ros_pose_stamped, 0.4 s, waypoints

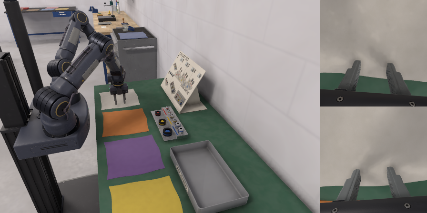R 371 189 884, 0 0 -100, 100 0 0, 44. L 373 379 884, 0 0 -100, -100 1 0, 43. Base. Camera 262 -1088 1596, 25 82 -51, 96 -29 0
right_pose: {position: {x: 0.3713, y: 0.1887, z: 0.8845}, orientation: {x: 0.709, y: 0.705, z: 0.000, w: 0.000}}
right_gripper: {position: 0.0444}
left_pose: {position: {x: 0.3735, y: 0.3793, z: 0.8839}, orientation: {x: 0.704, y: -0.710, z: 0.002, w: 0.000}}
left_gripper: {position: 0.0434}
base: {forward: 0.0000, left: 0.0000, turn_left: 0.000}

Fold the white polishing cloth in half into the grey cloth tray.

right_pose: {position: {x: 0.3713, y: 0.1911, z: 0.8757}, orientation: {x: 0.709, y: 0.705, z: 0.000, w: 0.000}}
left_pose: {position: {x: 0.3730, y: 0.3792, z: 0.8749}, orientation: {x: 0.704, y: -0.710, z: 0.003, w: 0.000}}
base: {forward: 0.0000, left: -0.0003, turn_left: 0.000}
